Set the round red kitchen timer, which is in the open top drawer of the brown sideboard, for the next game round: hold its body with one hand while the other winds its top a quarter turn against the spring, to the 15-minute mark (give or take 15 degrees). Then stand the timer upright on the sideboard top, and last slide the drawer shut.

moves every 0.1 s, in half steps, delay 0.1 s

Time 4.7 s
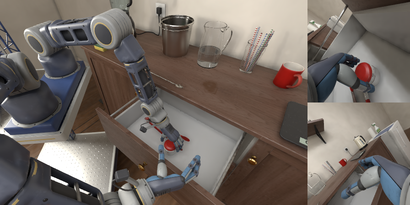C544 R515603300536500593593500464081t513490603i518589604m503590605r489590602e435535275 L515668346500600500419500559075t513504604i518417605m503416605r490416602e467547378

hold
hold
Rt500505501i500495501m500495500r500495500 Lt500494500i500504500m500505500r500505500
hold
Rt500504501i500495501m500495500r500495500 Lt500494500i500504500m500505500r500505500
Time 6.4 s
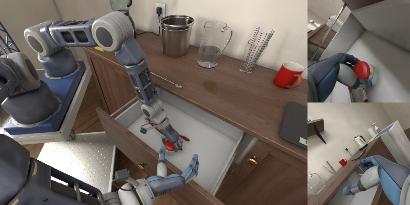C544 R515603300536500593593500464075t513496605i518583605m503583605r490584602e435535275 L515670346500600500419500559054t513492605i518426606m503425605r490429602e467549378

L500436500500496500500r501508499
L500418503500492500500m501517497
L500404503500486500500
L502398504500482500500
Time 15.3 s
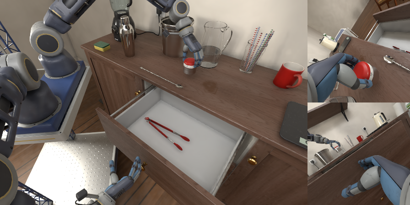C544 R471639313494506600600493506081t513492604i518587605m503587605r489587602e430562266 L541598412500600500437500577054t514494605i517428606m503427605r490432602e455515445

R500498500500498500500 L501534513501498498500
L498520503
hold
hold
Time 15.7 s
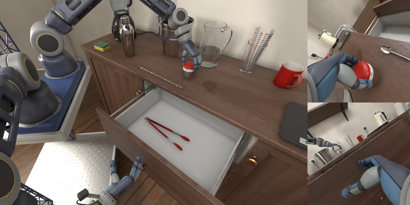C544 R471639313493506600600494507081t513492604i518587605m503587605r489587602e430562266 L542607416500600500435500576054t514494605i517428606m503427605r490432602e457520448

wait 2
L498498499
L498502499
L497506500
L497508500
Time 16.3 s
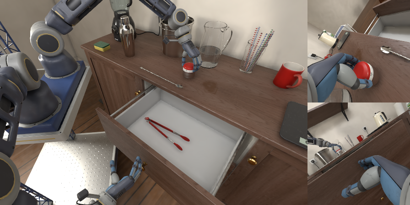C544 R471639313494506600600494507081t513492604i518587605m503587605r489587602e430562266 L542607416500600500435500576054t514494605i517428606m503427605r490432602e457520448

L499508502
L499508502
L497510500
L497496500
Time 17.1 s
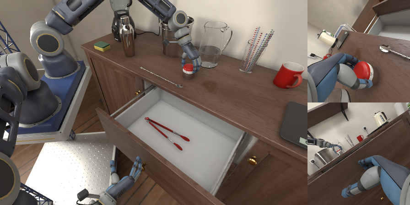C544 R471639313494506600600494507081t513492604i518587605m503587605r489587602e430562266 L542609416500600500435500576054t514494605i517428606m503427605r490432602e458521449

hold
R507498510 L497498500t500473496i500514499m500508499r501503500
R516498522 Lt500497500i500501500m500501500r500501500
R523498529 Lt500502500i500498500m500498500r500498500
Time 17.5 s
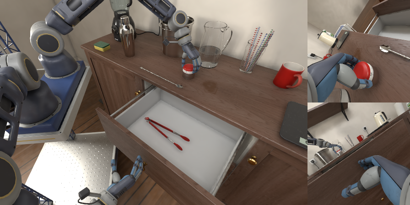C544 R472639314493506600600494507081t513492604i518587605m503587605r489587602e431562267 L542609416500600500435500576055t514494605i518428606m503426605r490432602e458521449

R529498536 Lt500504499i500496500m500496500r500496500
R539498548 L497496500t500511499i500491500m500491500r500490500
R554498571 L499492502t500520496i500487499m500484499r500478500
R564498586i499506498 L499478502t500515498m501488500r500482500
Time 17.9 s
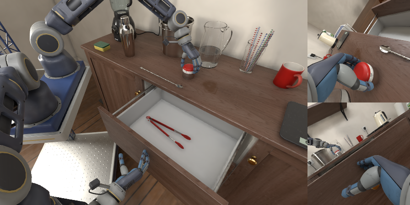C544 R479639321496506600600493505077t513492604i518581607m504583606r489586602e434563268 L542608416500600500435500576069t514502604i518421606m503420606r490425602e458521449

R564498589i499507497m500505499 L499460502t499507499i500493499
R564496586i499508497m500506499r501501500 L497442500t499499501i500497499
R564496586i499510497 L493430503
R566496587i499511496m499507499r501502500 L485420507t500498501
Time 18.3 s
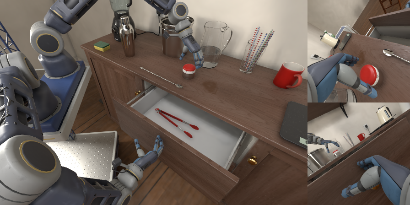C544 R493639337495506600600493505077t513492604i518581607m504583605r489586602e443565274 L542599416500600500435500576080t513513603i518412604m504410605r489410602e455517447

R564496589i499512496m499508499 L477418511
R566496587 L471420513
R565496584i499512495 L468428514
R565496584m500507499 L474446508t500499500
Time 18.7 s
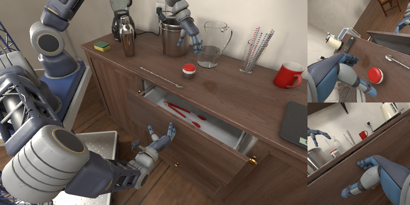C544 R507639353495506600600493505080t513492604i518583606m503585605r490587602e452569281 L537581418501600500435500576080t513511603i518411604m504410605r490410602e447507446

R566496582i499512495m500507500r499500500 L484464505
R560496578 L492482504
R551496566i500513494
R537496551
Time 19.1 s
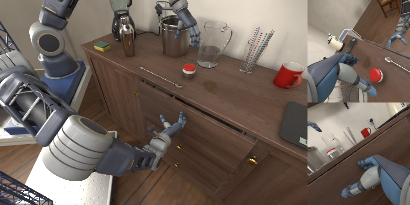C544 R519639367495506600600493506081t513492604i517584606m503586605r489587602e461572290 L534575419500600500435500576080t513511603i518411604m504410605r490410602e443502446

R525496538i500513494m500507500 L497498500
R514496525i500512494
Ri500512494
Ri500512494m500507500
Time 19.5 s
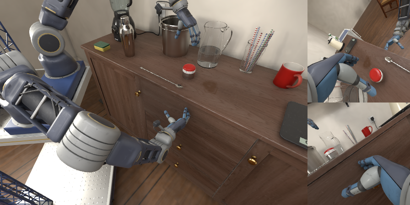C544 R523639372495506600600493505081t513492604i517586605m503587605r489587602e464574295 L534575419500600500435500576080t513510603i518411604m504410605r490410602e442502446

Ri500511494
Ri500511494
Ri500511494
Ri500511493 L499498502
Ri500512493m500506499
hold
Ri500508496
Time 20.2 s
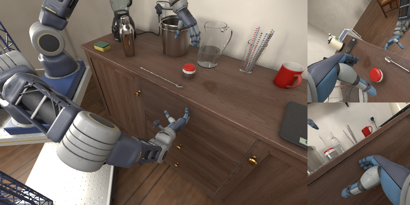C544 R523639372495506600600493505081t513492604i517590602m503587605r489587602e464574295 L534575419500600500435500576080t513510603i518411604m504410605r490410602e443502446

Ri500506498
Ri500505499
Ri500504500
Ri500503501
R505496514i501502501
R507496517i501504499
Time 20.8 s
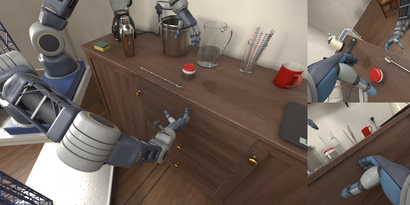C544 R523639372495506600600494505081t513492604i517589603m503588605r489587602e464574295 L534575419500600500435500576080t513510603i518411604m504410605r490410602e443502446

R509496521m500505499
R509494521i501504498
R509494521
R510494524
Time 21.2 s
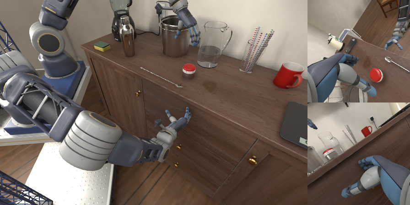C544 R525639373496506600600494504081t513492604i518586604m504586605r489587602e465575296 L534575419500600500435500576080t513510603i518411604m504410605r490410602e442502446

R509496529
R509496531i500506498
R496498502500500500500i500505499r500501500
Rm499511499
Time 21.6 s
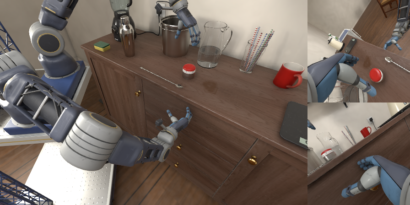C544 R526639373498506600600493502078t513492604i518582605m504583605r489585602e465575296 L534575419500600500435500576080t513510603i518411604m504410605r490410602e443502446

R499498502i500501500m499509499
Ri499499501
R500496507 L497498500
R500496507500496500500
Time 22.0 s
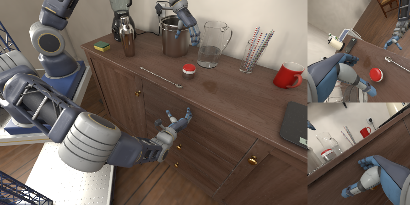C544 R526639373499506600600493502081t513492604i518587605m504587605r489587602e465575295 L534575420500600500435500576080t513510603i518411604m504410605r490410602e442502446

R494498501m499507499 L497498500
R486498492
R473494476m499505499
R462488457m500497500 L498498499
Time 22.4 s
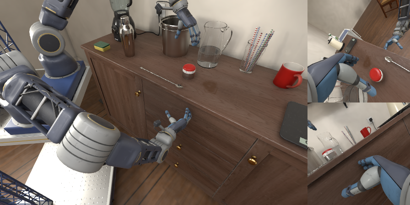C544 R524639371497506600600494503081t513492604i517586605m503593604r489587602e464575295 L534575420500600500435500576080t513510603i518411604m504410605r490410602e442502446

R454482447m501494501
R451474448m501494501
R455470453
R465470463
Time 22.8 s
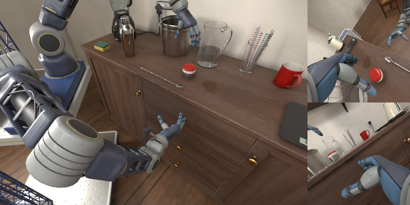C544 R514635360497506600600494503081t513492604i517586605m503588605r489587602e458569287 L534575419500600500435500576080t513510603i518411604m504410605r490410602e442502446

R479476478m500499500
R490488490
L497498500
hold
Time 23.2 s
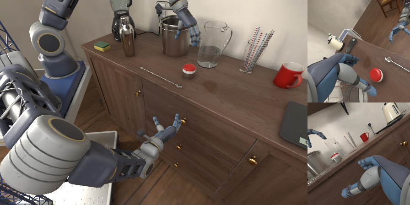C544 R510631356497506600600494503081t513492604i517586605m503587605r489587602e454563283 L534575419500600500435500576080t513510603i518411604m504410605r490410602e443502446

hold
hold
hold
R500498503
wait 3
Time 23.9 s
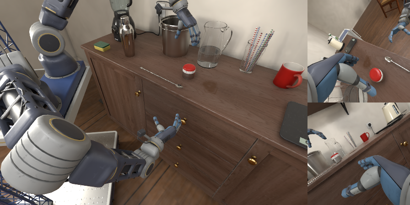C544 R511631356497506600600494504081t513492604i517586605m503587605r489587602e454564283 L534575419500600500435500576080t513510603i518411604m504410605r490410602e442502446

hold
hold
hold
hold
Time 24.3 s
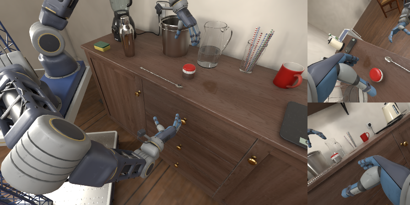C544 R511631356497506600600494504081t513492604i517586605m503587605r489587602e454564283 L534575419500600500435500576080t513510603i518411604m504410605r490410602e442502446

hold
hold
hold
hold
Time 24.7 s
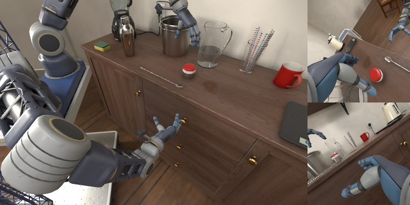C544 R511631356497506600600494504081t513492604i517586605m503587605r489587602e454564283 L534575419500600500435500576080t513510603i518411604m504410605r490410602e442502446

hold
hold
hold
hold
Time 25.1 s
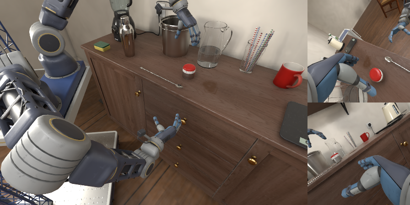C544 R511631356497506600600494504081t513492604i517586605m503587605r489587602e454564283 L534575419500600500435500576080t513510603i518411604m504410605r490410602e442502446

done
